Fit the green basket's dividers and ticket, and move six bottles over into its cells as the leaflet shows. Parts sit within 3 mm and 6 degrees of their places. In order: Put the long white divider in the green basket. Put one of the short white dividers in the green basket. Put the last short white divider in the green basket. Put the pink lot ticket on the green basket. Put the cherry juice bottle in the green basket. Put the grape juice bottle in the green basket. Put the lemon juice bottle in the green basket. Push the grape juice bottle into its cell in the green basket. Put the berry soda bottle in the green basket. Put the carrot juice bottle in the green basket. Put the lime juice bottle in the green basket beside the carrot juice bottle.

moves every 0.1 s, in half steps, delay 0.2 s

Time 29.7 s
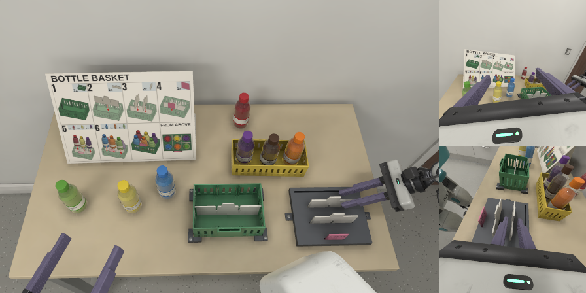C559 R599736347423564499498500600026e664713277 L444678299530507595591468474128e441742208

hold
R500500500500500500474
Re496506501
hold
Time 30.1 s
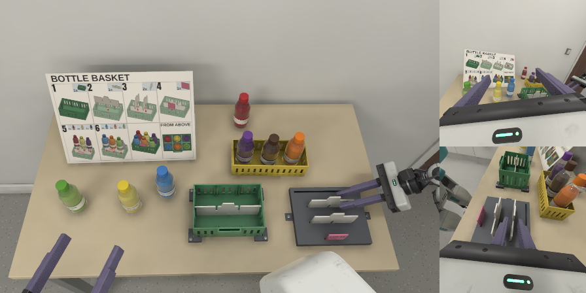C559 R599738347424565498498500600026e664714277 L444678299530507595591468474128e441742208

hold
R500500500
hold
R500498500
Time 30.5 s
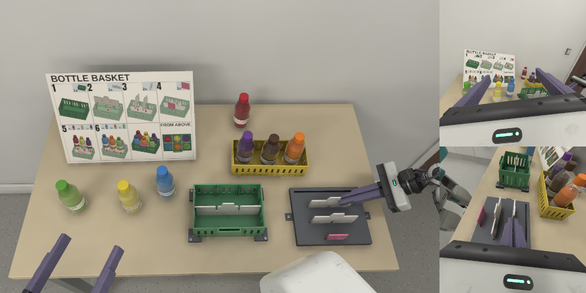C559 R599738347424564498498500600003e663714277 L444678299530507595591468474128e441742208

R500488500
R500474500
R500454500500502500500
R498438501500508500500
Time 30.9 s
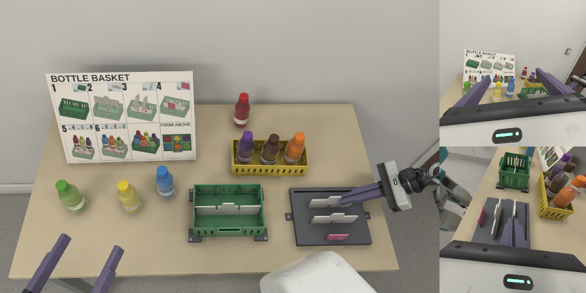C559 R599735347424565498498500600003e663713278 L444678299530507595591468474128e441742208

R494428505500520500500
R483426508501530502500
R472434509501534502500
R462446509500536503500
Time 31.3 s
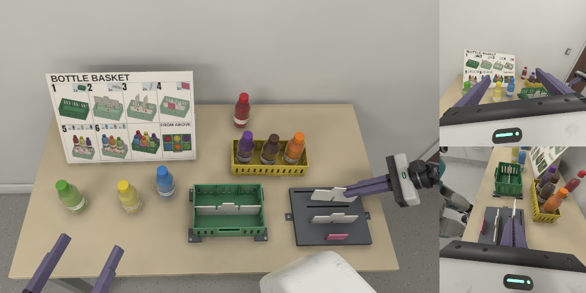C559 R598722348424565507509500600003e666709278 L444678299530507595591468474128e441742208

R447458510498536501500
R434470510500534500500e500492510
R426480508501534502500e491500522
R418488507501536502500e482508536
